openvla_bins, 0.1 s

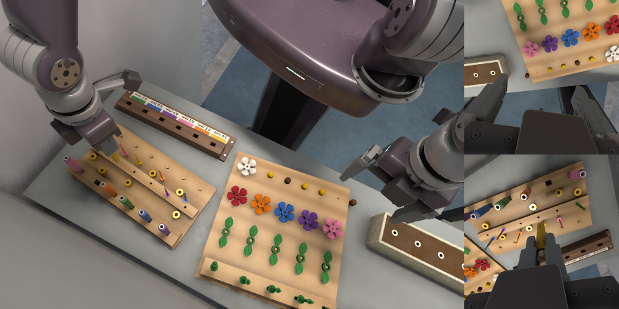R -242 -20 509, -10 41 91, -73 -65 21, 14. L 243 68 456, -9 41 91, -71 -67 23, 94. Base. Camera 663, 10 -41 -91

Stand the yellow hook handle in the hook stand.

146 123 135 128 128 127 0 128 128 128 128 128 128 255 128 128 128
